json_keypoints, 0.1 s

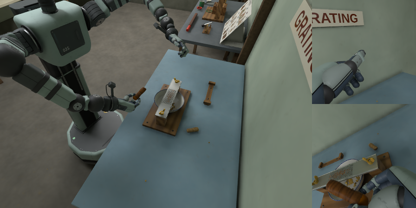R 527 5 168, -21 94 -26, 88 6 -48, 8, tips 14 25 104, 13 55 105, 5 37 55, -9 35 48. L 582 237 290, 24 -74 -63, -95 -4 -32, 0, tips 54 -80 67, 19 -67 88, 4 -71 93, -11 -66 89. Base. Camera 918 -397 751, -38 54 -75, 82 58 1
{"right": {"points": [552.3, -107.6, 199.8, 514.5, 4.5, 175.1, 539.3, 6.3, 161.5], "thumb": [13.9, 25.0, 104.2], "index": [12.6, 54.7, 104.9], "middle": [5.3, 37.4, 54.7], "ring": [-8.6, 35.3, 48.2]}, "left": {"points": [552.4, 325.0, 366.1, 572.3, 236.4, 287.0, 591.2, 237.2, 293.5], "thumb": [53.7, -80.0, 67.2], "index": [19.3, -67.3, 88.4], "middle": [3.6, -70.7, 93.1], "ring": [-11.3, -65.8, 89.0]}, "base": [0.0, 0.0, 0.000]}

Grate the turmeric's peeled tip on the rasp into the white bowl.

{"right": {"points": [564.9, -114.4, 204.9, 528.6, 0.3, 204.2, 545.9, 4.0, 194.8], "thumb": [14.9, 33.0, 102.2], "index": [13.6, 47.7, 102.9], "middle": [5.3, 37.3, 53.8], "ring": [-8.5, 36.1, 48.4]}, "left": {"points": [564.2, 306.1, 350.7, 579.7, 201.6, 293.0, 598.9, 203.5, 298.1], "thumb": [53.9, -80.6, 66.4], "index": [19.2, -67.2, 88.3], "middle": [3.6, -70.6, 93.0], "ring": [-11.3, -65.6, 89.0]}, "base": [0.1, 0.0, 0.000]}
